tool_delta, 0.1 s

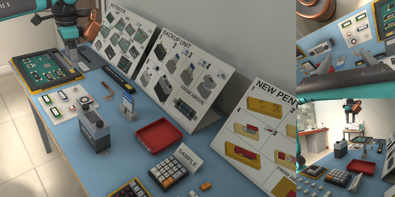R -235 389 682, -1 100 0, -47 0 88, 85. Camera 651, 5 63 78, 100 -8 0

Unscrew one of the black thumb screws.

R499470516500500569492
